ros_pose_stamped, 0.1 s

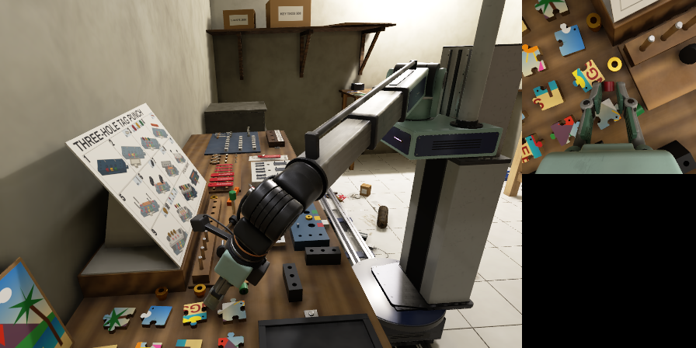R 722 639 28, 45 -20 -87, -41 -91 0, 24. Base. Camera 648 1079 443, -3 -93 -37, -100 5 -3
pose: {position: {x: 0.7223, y: 0.6386, z: 0.0276}, orientation: {x: 0.945, y: -0.200, z: 0.252, w: 0.054}}
gripper: {position: 0.0235}
base: {forward: 0.0000, left: 0.0000, turn_left: 0.000}

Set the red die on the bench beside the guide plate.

pose: {position: {x: 0.7223, y: 0.6385, z: 0.0226}, orientation: {x: 0.945, y: -0.200, z: 0.252, w: 0.054}}
base: {forward: 0.0000, left: 0.0002, turn_left: 0.000}
